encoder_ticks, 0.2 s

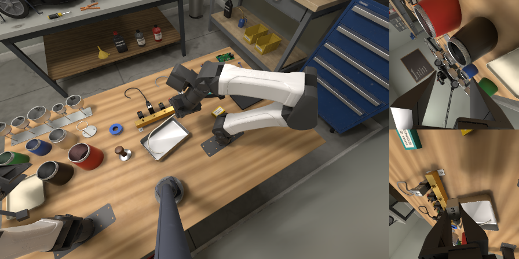R joints 36 -43 140 57 93 -49, 221 -234 914, 37 21 -90, -93 14 -35, 21. L joints -48 -12 133 47 27 -29, 302 356 931, 72 -53 -45, 13 74 -66, 75. Camera -107 -36 1446, 39 -26 -88, -56 -83 0
2462,1561,3645,2700,3108,1494,21,1506,1916,3562,2580,2361,1721,75

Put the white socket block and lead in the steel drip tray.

2424,1677,3616,2706,3079,1453,11,1506,1916,3562,2580,2361,1721,75
